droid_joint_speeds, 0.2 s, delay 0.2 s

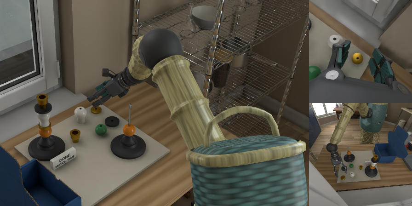R joints 126 24 -34 81 87 -44 67, 856 -707 93, 70 13 -70, 18 -98 0, 64. Torso joints 506. Camera -18 499 1191, 37 -71 -60, -86 -50 7

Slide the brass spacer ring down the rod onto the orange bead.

[-0.13, 0.06, 0.09, -0.10, 0.04, 0.04, -0.04, 0.43, -0.001]
